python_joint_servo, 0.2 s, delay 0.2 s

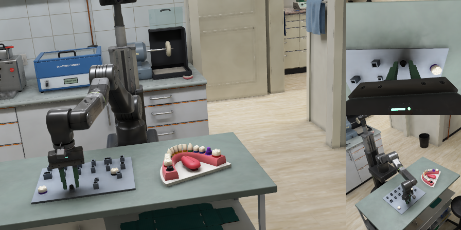R joints 11 64 26 0 90 -17, 759 -204 915, 0 1 -100, 11 -99 -1, 29. Torso joints 377. Base. Camera 2191 44 1567, -95 7 -30, 10 99 -8
arm.servo_j([0.196, 1.113, 0.461, 0.005, 1.570, -0.302])
arm.gripper.move(0.029)
torso.move(0.377)
base.move(0.000, 0.000, 0.000)

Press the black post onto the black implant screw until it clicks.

arm.servo_j([0.194, 1.111, 0.473, -0.003, 1.558, -0.291])
arm.gripper.move(0.000)
